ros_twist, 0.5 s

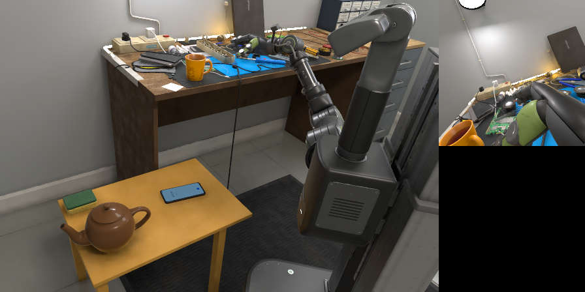R 391 -613 450, 86 28 -43, 36 -92 13, 83, tips 16 -2 113, 25 100 110, 6 102 114, -12 101 110, -29 95 92. Camera 249 676 824, 11 -84 -53, -98 -18 8

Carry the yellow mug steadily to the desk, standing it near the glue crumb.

finished: true
